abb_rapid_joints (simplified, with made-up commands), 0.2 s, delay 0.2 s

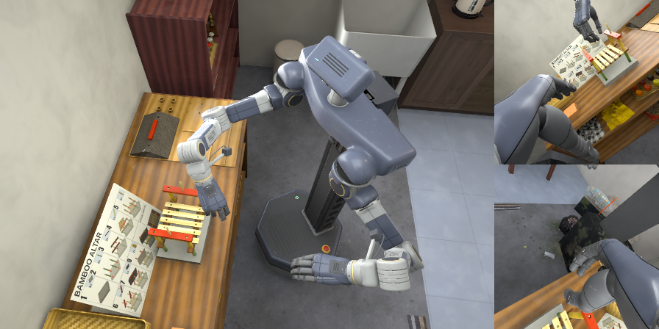R joints -1 83 -50 62 87 -92 -36, 492 102 350, -2 0 -100, -10 99 0, 30, tips 15 24 124, 24 69 125, 6 69 125, -10 40 66, -21 39 60. L joints 100 70 -38 101 113 -104 -31, 313 410 395, 19 -15 -97, -77 60 -24, 96, tips 15 12 123, 21 -106 124, 4 -106 125, -13 -107 122, -28 -104 102. Torso joints 624. Base. Camera 590 567 1374, -21 -49 -85, -92 39 0
T_ROB_R: MoveAbsJ [-0.7,83.3,-49.8,61.7,87.1,-92.2,-36.1], v10, fine, tool0;
T_ROB_R: g_MoveTo 29.6;
T_ROB_R: Set_thumb [14.8,24.2,124.3];
T_ROB_R: Set_index [23.8,68.7,124.9];
T_ROB_R: Set_middle [6.1,69.0,125.1];
T_ROB_R: Set_ring [-9.9,40.0,65.7];
T_ROB_R: Set_little [-21.4,38.6,59.7];
T_ROB_L: MoveAbsJ [100.4,70.2,-38.0,101.0,113.2,-103.6,-31.4], v10, fine, tool0;
T_ROB_L: g_MoveTo 96.0;
T_ROB_L: Set_thumb [15.1,12.0,123.1];
T_ROB_L: Set_index [21.1,-105.7,124.2];
T_ROB_L: Set_middle [4.0,-106.2,125.3];
T_ROB_L: Set_ring [-12.5,-106.9,121.5];
T_ROB_L: Set_little [-28.1,-104.4,102.2];
Set_torso [624.5];
Set_base [0.0,0.0,0.0];

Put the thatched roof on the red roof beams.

T_ROB_R: MoveAbsJ [9.0,85.8,-46.6,68.6,86.8,-95.4,-26.4], v300, fine, tool0;
T_ROB_R: g_MoveTo 25.2;
T_ROB_R: Set_thumb [15.2,25.9,123.8];
T_ROB_R: Set_index [23.7,68.0,124.9];
T_ROB_R: Set_middle [6.1,67.3,125.1];
T_ROB_R: Set_little [-21.4,39.6,59.7];
T_ROB_L: MoveAbsJ [100.3,70.4,-37.9,101.1,113.3,-103.5,-31.1], v10, fine, tool0;
Set_torso [623.5];
Set_base [0.0,-0.1,0.0];
